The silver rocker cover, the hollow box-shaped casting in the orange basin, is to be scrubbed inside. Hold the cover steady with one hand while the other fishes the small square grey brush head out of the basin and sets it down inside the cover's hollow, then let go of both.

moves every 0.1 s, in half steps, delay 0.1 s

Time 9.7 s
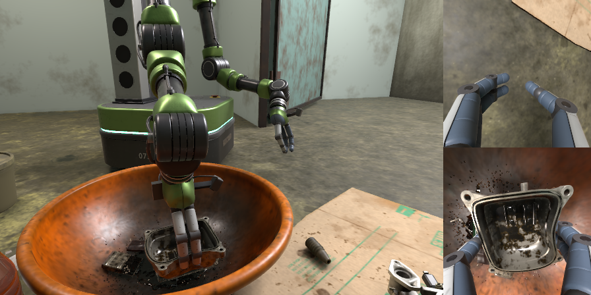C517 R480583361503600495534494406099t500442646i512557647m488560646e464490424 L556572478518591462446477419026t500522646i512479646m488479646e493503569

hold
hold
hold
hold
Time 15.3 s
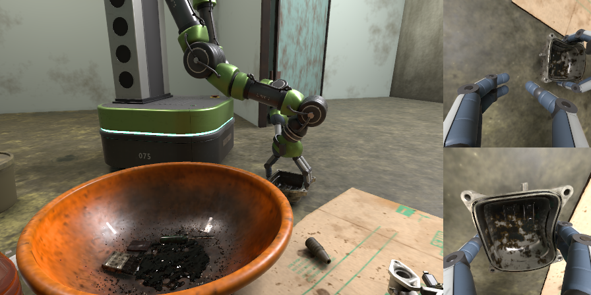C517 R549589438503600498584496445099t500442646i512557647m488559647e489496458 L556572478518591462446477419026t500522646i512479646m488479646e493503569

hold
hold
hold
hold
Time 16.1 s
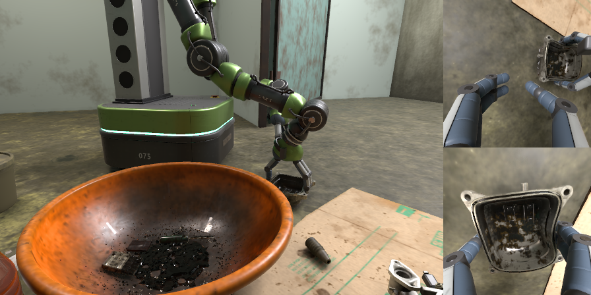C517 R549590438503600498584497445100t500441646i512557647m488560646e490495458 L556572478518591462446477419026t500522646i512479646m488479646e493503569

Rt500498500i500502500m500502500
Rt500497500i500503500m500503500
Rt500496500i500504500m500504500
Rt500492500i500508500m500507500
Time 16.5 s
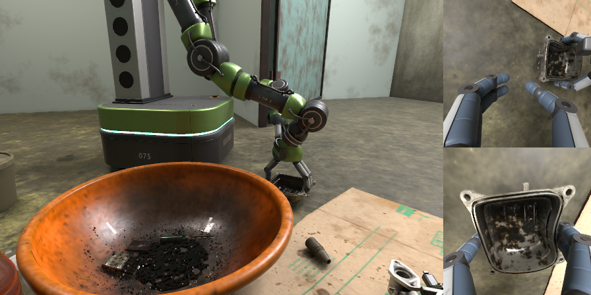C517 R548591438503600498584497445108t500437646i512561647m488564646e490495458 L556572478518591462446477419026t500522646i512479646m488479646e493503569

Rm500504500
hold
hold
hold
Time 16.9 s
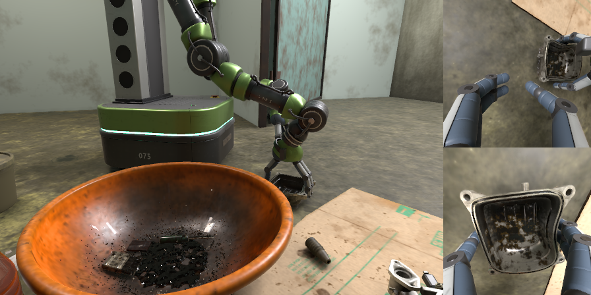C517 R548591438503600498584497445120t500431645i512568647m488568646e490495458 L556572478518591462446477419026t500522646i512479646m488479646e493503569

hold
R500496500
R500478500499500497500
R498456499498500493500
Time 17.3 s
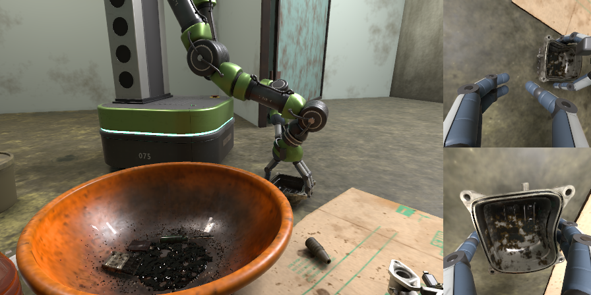C517 R549590438503600498584496445120t500431645i512568647m488568646e490495458 L556572478518591462446477419026t500522646i512479646m488479646e493503569

R491436497493502483500
R480426491488506473500t500504500i500496500m500495500
R468420483484514467500t500512500i500488500m500487500
R456418473482520466500t500512500i500488500m500487500
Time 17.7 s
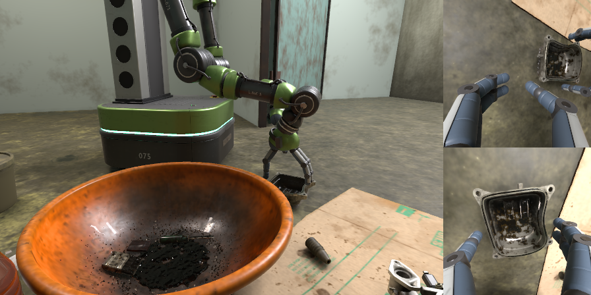C517 R546579436516598492580482443110t500436646i512563647m488562646e474502464 L556572478518591462446477419026t500522646i512479646m488479646e493503569

R443416462482524471500t500511500i500489500m500488500
R431414454483528475500t500511500i500488500m500487500
R425412447482530477500t500511500i500488500m500487500
R421414446480530478500t500511500i500488500m500488500
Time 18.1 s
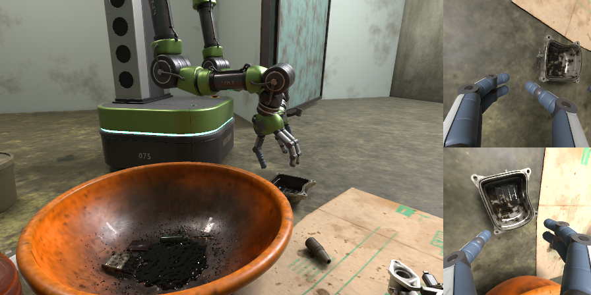C517 R536564429529593479567465435079t500451646i512548647m488546646e457505470 L556572478518591462446477419026t500522646i512479646m488479646e493503569

R417422441478532482500t500510500i500495500m500495500 L498498493
R411432437479534487500t500505500i500495500m500496500 L494498485500498500500
R407450431483534494500t500501500i500499500m500499500 L493500477
R402470427485534499500t500504500i500495500m500494500 L491500470
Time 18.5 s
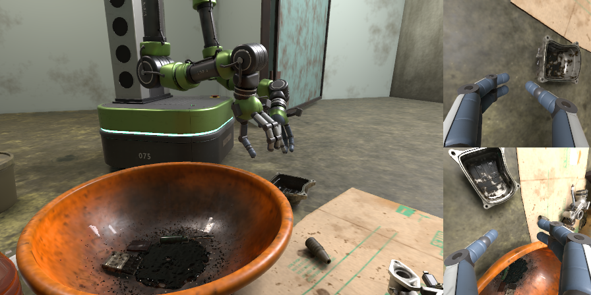C517 R522552418532587463550452428065t500459646i512541647m488540646e445505478 L556572476519591462447477419026t500522646i512479646m488479646e493503568

R399486424487534506500t500502500i500497500m500499500 L491500465
R397494423489536509500t500505499i500496500m500497500 L490500461
R398500422488536511500t500499500i500499500m500501500 L489502458
R398506422490536511500t500499500 L489502456
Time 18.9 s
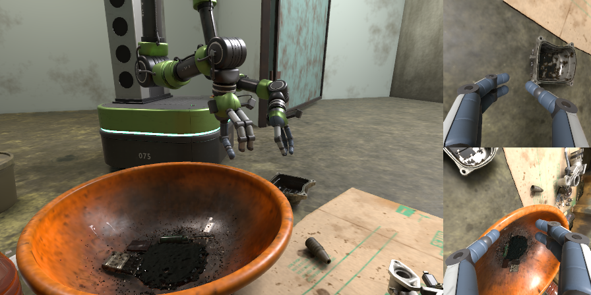C517 R505551404520586452537448423058t500462645i512538647m488537646e444504482 L554573470519591462447477418026t500522646i512479646m488479646e495503565

R399516422495534515500i500501500 L489504458
R401526423501534517500 L488504460
R403538423507534517500 L489504463
R407544425511534516500 L490504467
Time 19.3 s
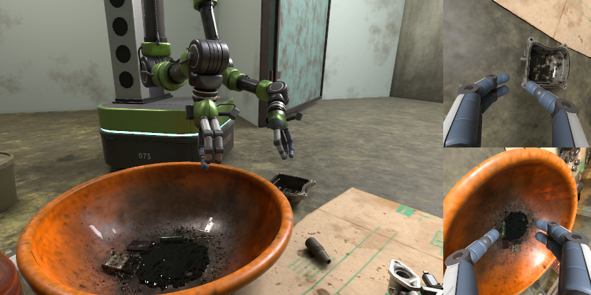C517 R487555391503586450525451417060t500461646i512538647m488538646e448505479 L552573463519591462447477418026t500522646i512479646m488479646e497501561

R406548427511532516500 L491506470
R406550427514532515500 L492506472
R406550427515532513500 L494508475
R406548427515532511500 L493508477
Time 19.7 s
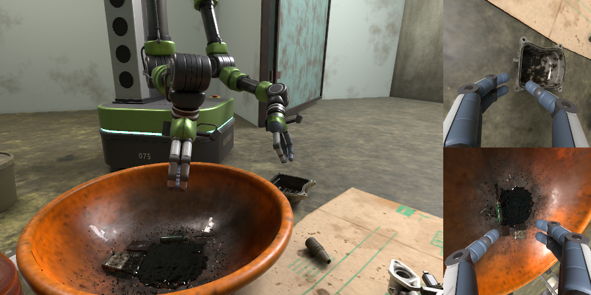C517 R471564379487590458513460409060t500461646i512538647m488538646e453505468 L551575458519591462447477418026t500522646i512479646m488479646e499500557

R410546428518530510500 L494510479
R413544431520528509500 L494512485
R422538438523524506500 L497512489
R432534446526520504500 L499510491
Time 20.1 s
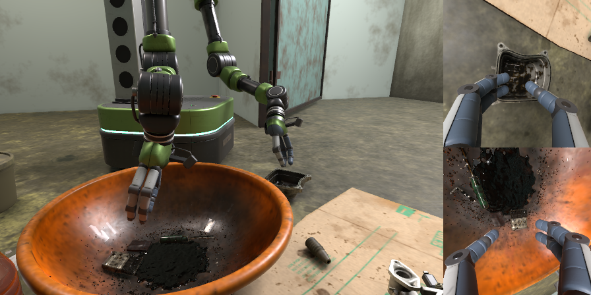C517 R456572367476593472499471404060t500461646i512538647m488538646e455502450 L550577455519591462447477418026t500522646i512479646m488479646e500499554

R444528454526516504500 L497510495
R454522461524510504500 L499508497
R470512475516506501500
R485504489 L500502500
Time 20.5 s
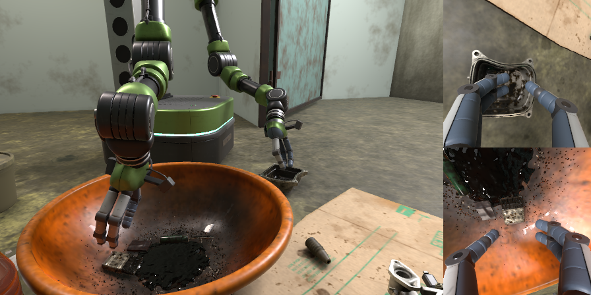C517 R448576361473595487492485402060t500461646i512538647m488538646e455496433 L550579454519591462447477418026t500522646i512479646m488479646e501499553

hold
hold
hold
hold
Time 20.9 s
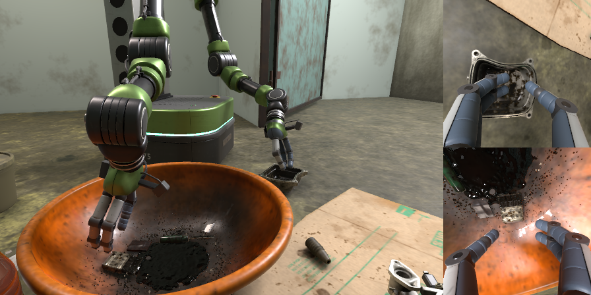C517 R447577360473596489492486401060t500461646i512538647m488538646e454495431 L550579454519591462447477418026t500522646i512479646m488479646e501499553

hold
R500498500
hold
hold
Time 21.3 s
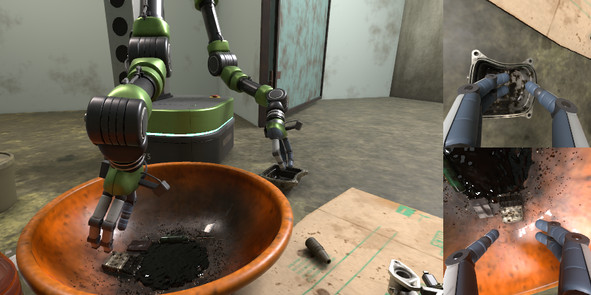C517 R447577360473596489492486401060t500461646i512538647m488538646e454495431 L550579454519591462447477418026t500522646i512479646m488479646e501499553

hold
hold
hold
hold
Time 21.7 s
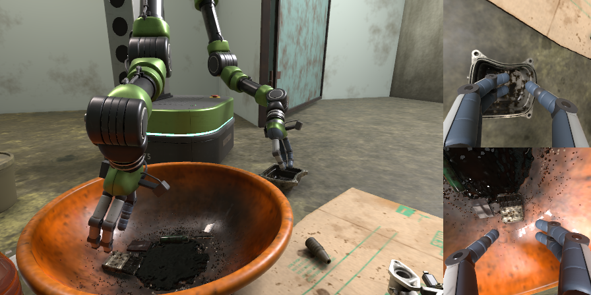C517 R447577360473596488492486401060t500461646i512538647m488538646e454495431 L550579454519591462447477418026t500522646i512479646m488479646e501499553

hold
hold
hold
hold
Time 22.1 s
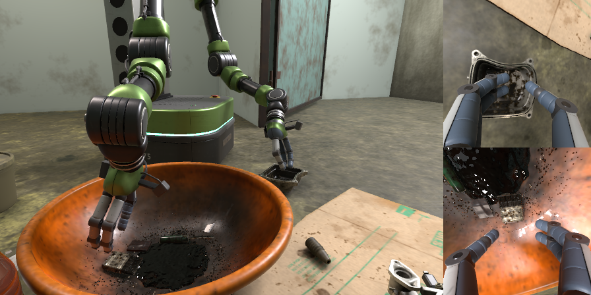C517 R447577360473596488492486401060t500461646i512538647m488538646e455495431 L550579454519591462447477418026t500522646i512479646m488479646e501499553

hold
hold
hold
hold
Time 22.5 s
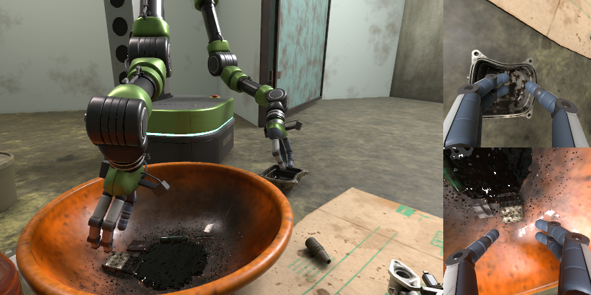C517 R447577360473596488492486401060t500461646i512538647m488538646e455495431 L550579454519591462447477418026t500522646i512479646m488479646e501499553

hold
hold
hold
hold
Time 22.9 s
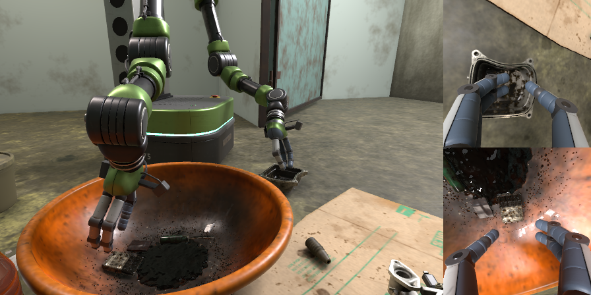C517 R447577360473596488492486401060t500461646i512538647m488538646e455495431 L550579454519591462447477418026t500522646i512479646m488479646e501499553

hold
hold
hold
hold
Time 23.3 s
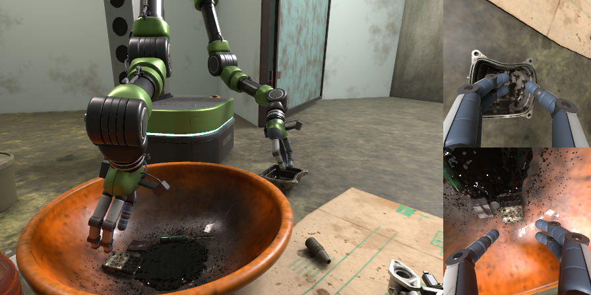C517 R447577360473596488492486401060t500461646i512538647m488538646e455495431 L550579454519591462447477418026t500522646i512479646m488479646e501499553

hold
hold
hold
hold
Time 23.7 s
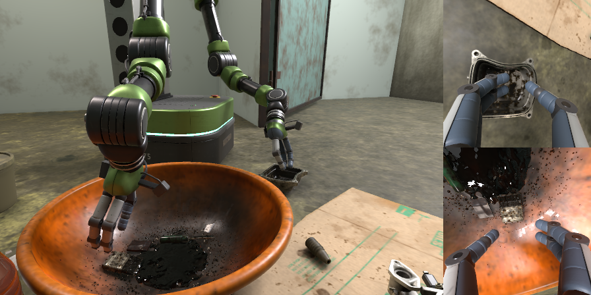C517 R447577360473596488492486401060t500461646i512538647m488538646e455495431 L550579454519591462447477418026t500522646i512479646m488479646e501499553

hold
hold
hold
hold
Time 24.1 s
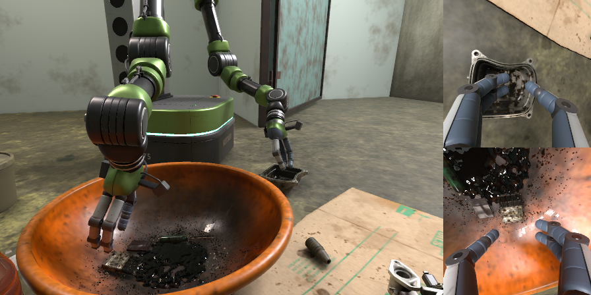C517 R447577360473596488492486401060t500461646i512538647m488538646e455495431 L550579454519591462447477418026t500522646i512479646m488479646e501499553

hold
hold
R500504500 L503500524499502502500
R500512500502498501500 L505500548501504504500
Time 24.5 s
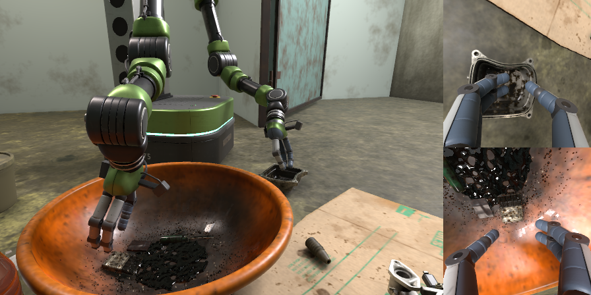C517 R447577360473596488492486401060t500461646i512538647m488538646e455495431 L550579455518591462447477419026t500522646i512479646m488479646e501499554

R500518500 L508504577500504506500
R500522500504498499500 L512506590502506507500
R501526503 L511514592502506507500
R499526502 L509522581502506507500
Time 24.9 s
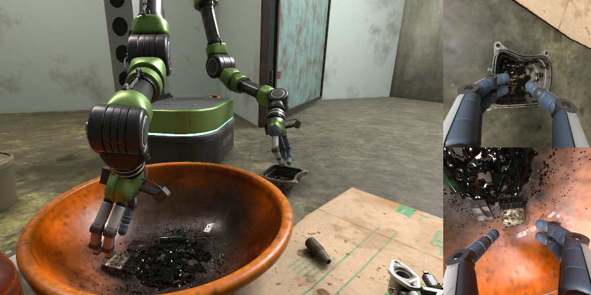C517 R447581360473596490493488401060t500461646i512538647m488538646e455493428 L552580469514591462445475420026t500522646i512479646m488479646e498501562

R499524502503498499500 L504534556
R499522502 L502544532t500496500i500503501m500502501
R500520500 L499548515t500495500i500504501m500500503
R500520500502500501500 L498546506t500495500i500505500m500498504
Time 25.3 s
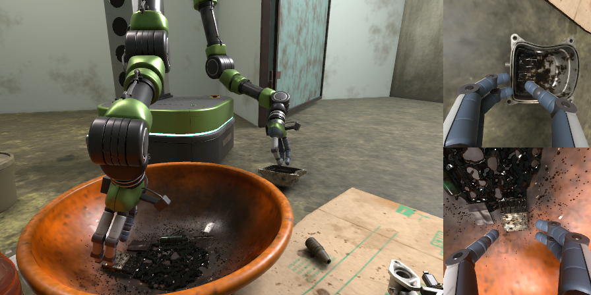C517 R447585361473596491493489401060t500461646i512538647m488538646e455492425 L552586476511592462445474421020t500520646i512481647m488485645e499502563

R500518500502500501500 L500526500t500495500i500506500m500496502
R500514500 L500510500500500500500t500495500i500506500
R500512500 Lt500501500i500506500m500498500
R500510500 Lt500502500i500506500
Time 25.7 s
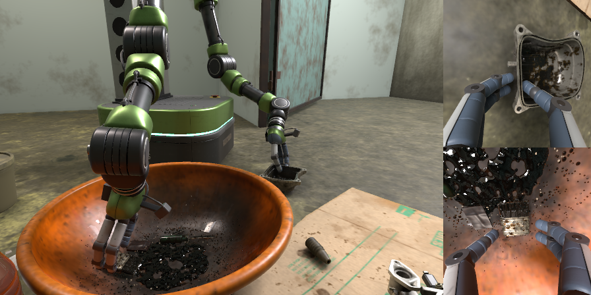C517 R447588361473596492493490401060t500461646i512538647m488538646e455490422 L552590476511592462445474421013t500515646i512487647m488482647e500501562

R500510500 Li500506500
R500506500 Li500506500
Lt500498499i500502499m500502499
Lt500493498i500504498m500506499
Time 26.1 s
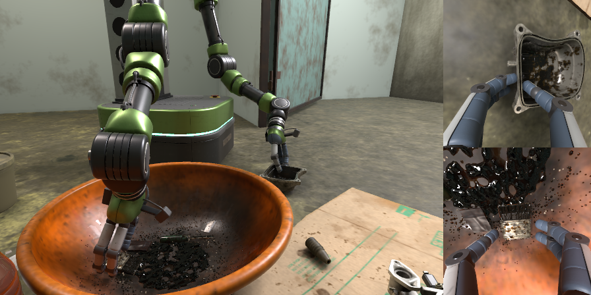C517 R447590360473596492494490401060t500461646i512538647m488538646e455488420 L552590476511592463445474421012t500517645i512493647m488482647e500501562

Lt500489496i500506496m500509497
Lt500487495i500509496m500510497
Lt500490496
Li500512495m500505499
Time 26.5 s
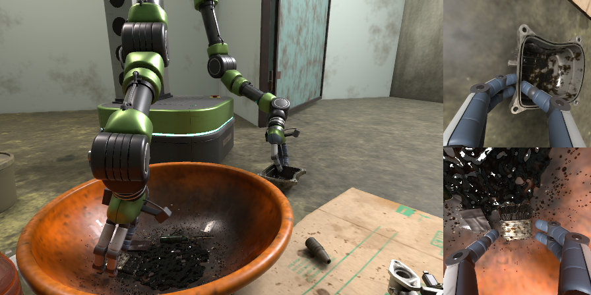C517 R447590360473596492493490401060t500461646i512538647m488538646e455488420 L552590476511592463445474421002t500511644i512494646m488490645e500501562

Lt500492497m500505498
hold
R500502500 Lm500505498
R500506500
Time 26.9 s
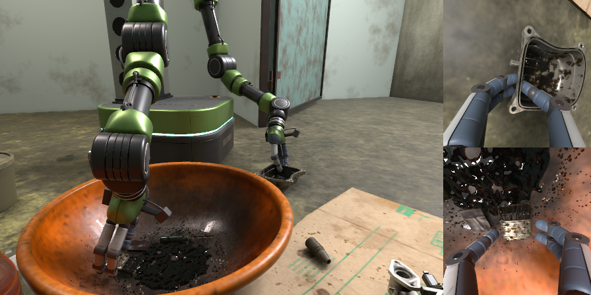C517 R447590360473596492493490401060t500461646i512538647m488538646e455488420 L552590476511592463445474421002t500511644i512494646m488490645e500501562

R500508500
R500508500
R500498500
R499496502
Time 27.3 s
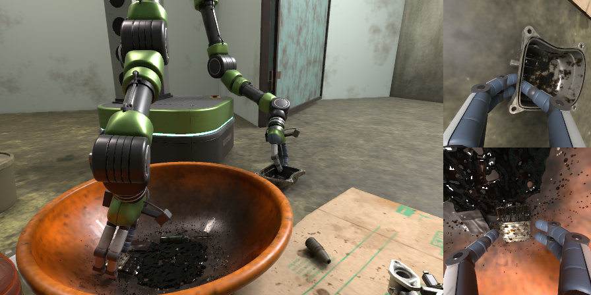C517 R447591360473596492494490401060t500461646i512538647m488537646e456487419 L552590476511592463445474421002t500511644i512494646m488490645e500501562

Rm500502501
Rm500502501
hold
hold
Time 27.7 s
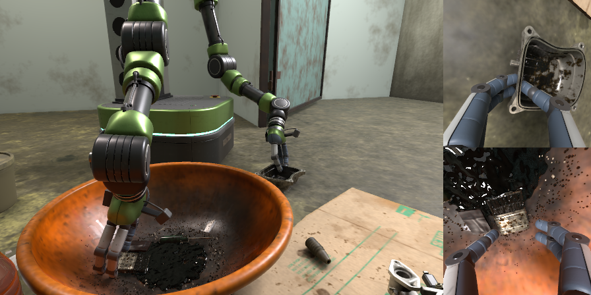C517 R447590360473596492494490401060t500461646i512538647m488538646e456488419 L552590476511592463445474421002t500511644i512494646m488490645e500501562

R499500502t500503500i500497500m500497501
R499502502t500505500i500495500m500495500
Rt500505500i500495500m500495500
R499502502t500505500i500495500m500495500
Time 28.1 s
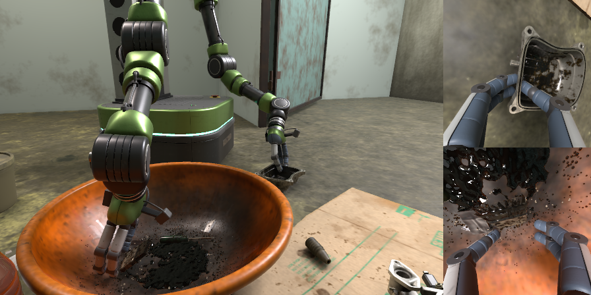C517 R447590360473596492494490401053t500465646i512534647m488535646e456488419 L552590476511592463445474421002t500511644i512494646m488490645e500501562

Rt500505500i500495500m500495500
R499498502i500496500m500495500
R499486502i500498500m500498500
R499472502t500506499i500495499m500495500
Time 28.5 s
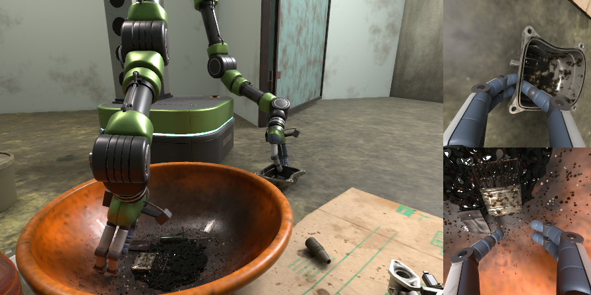C517 R447590360473596492494490401044t500469646i512530647m488531646e455488420 L552590476511592463445474421002t500511644i512494646m488490645e500501562

R501454503t500501500i500499500m500498500 Lm500506497
R504444506
R506440506
R506444506
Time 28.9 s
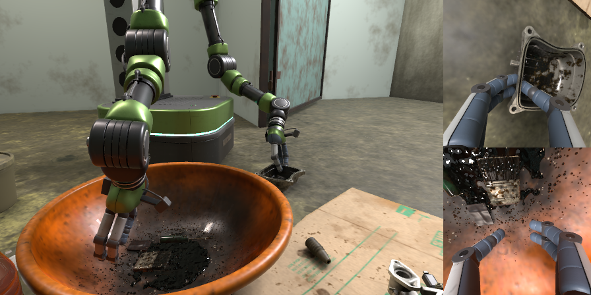C517 R448582361473596492493490401041t500471646i512529647m488529646e455493427 L552590476511592463445474421002t500511644i512494646m488490644e500501562

R504462506t500499500
hold
hold
R500496500
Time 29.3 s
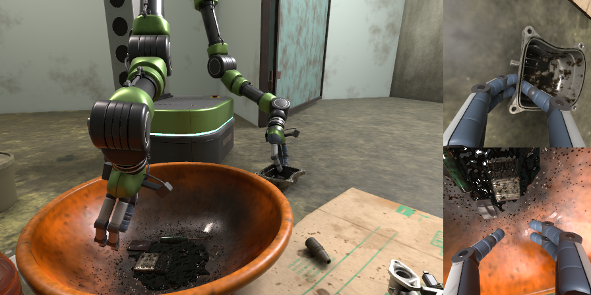C517 R448578362473596492494490401042t500470646i512529647m488529646e455494430 L552590476511592463445474421002t500511644i512494646m488490644e500501562

hold
hold
R515504501501500492500t500496500i500504500m500504500
R531512502502498482500t500490500i500510500m500510500
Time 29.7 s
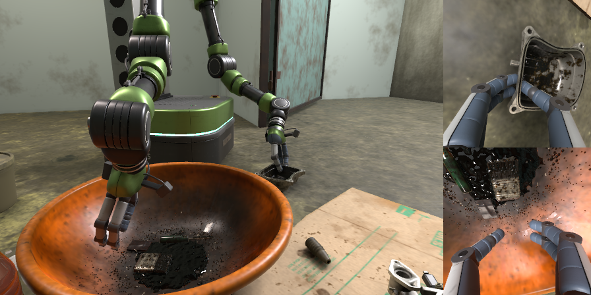C517 R449578362474596492493490401043t500469646i512529647m488530646e455494430 L552590476511592463445474421002t500511644i512494646m488490644e500501562

R543520504501498473500t500491500m500509500
R549526506503498467500
R545530504501498465500t500498500
R539532503501498465500
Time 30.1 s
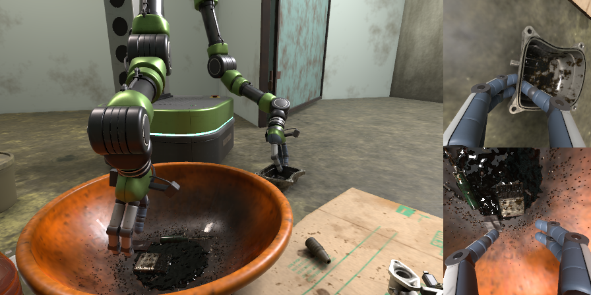C517 R457582362491599493493493400060t500461646i512538647m488538646e455493428 L552590476511592463445474421002t500511644i512494646m488490644e500501562

R528532503503498467500
R520532503501498473500
R512528502500498481500
R508522501
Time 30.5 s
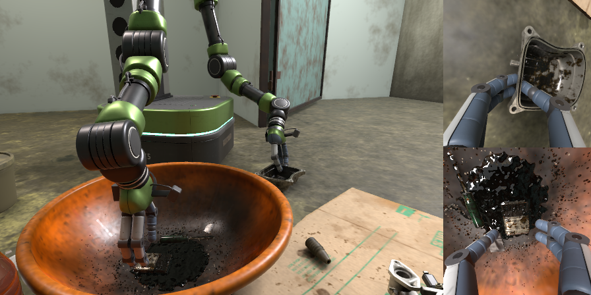C517 R461588363507600494493495400061t500460646i512538647m488538646e453491425 L552590476511592463445474421002t500511644i512494646m488490644e500501562

R504514501
hold
hold
hold
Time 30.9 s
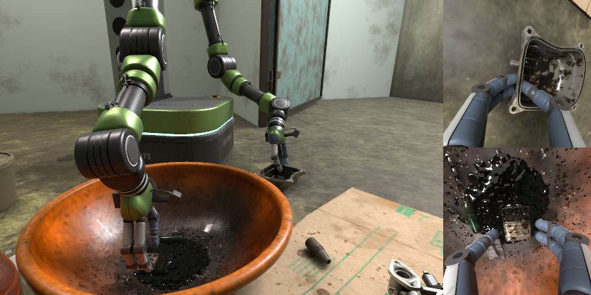C517 R462590363509599494493495400061t500460646i512538647m488538646e453491423 L552590476511592463445474421002t500511644i512494646m488490644e500501562

Lt500493497m500507497
R500502500
R501506498500498500500
R501510498
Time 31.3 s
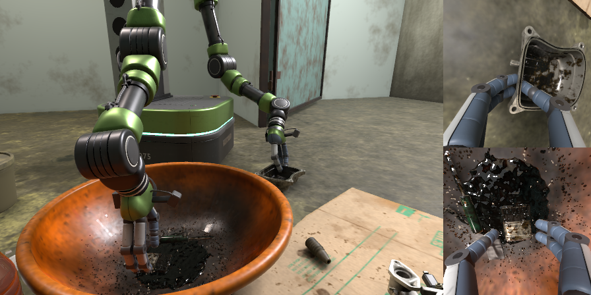C517 R462590363509599494494495400061t500460646i512538647m488538646e453490423 L552590476511592463445474421002t500512644i512495646m488491644e500501562

R501510498500496500500
R500510500
R500510500
R500510500
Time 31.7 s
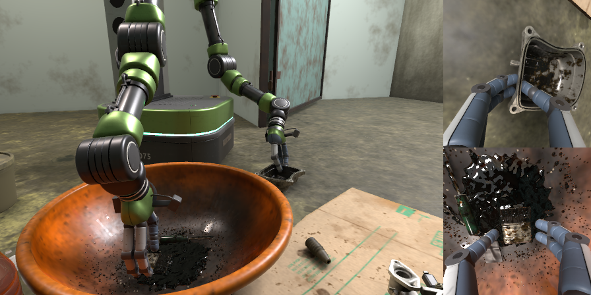C517 R462593362509599495495495400061t500460646i512538647m488538646e453488419 L552590476511592463445474421002t500512644i512495646m488491644e500501562

R500508500
R500498500
hold
Rt500501500
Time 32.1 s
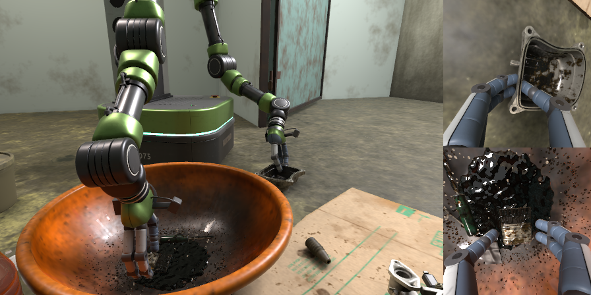C517 R462593362509599495496495400061t500460645i512538647m488538646e453487418 L552590476511592463445474421002t500512644i512495646m488491644e500501562

L500498500
hold
hold
Rt500504500i500496500m500496500
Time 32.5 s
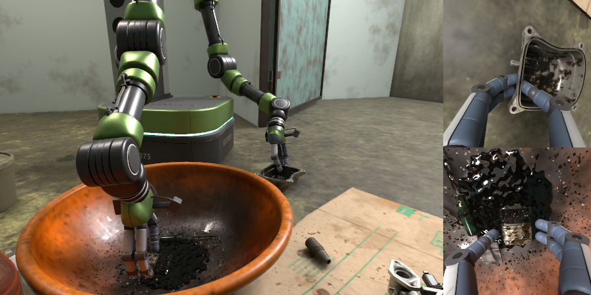C517 R462593362509599495495495400061t500460645i512538647m488538646e453488419 L552590476511592463445474421002t500512644i512495646m488491644e500501562

R500500500t500510500i500495500m500495500
Rt500505500i500495500m500495500
Rt500505500i500495500m500495500
Rt500504500i500495500m500495500
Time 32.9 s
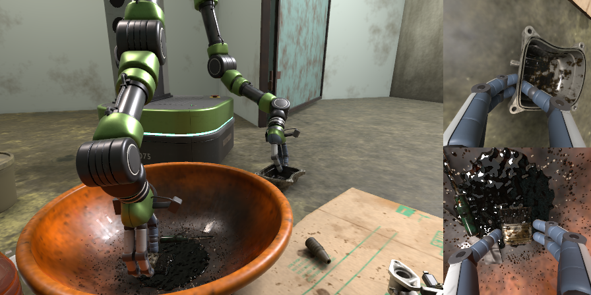C517 R462593362509599495495495400050t500466645i512533647m488533647e453487418 L552590476511592463445474421002t500512644i512495646m488491644e500501562

Rt500501500i500499500m500499500
Rt500506499i500496499m500497499
Rt500511498i500492499m500493499
Rt500515497i500489498m500490498
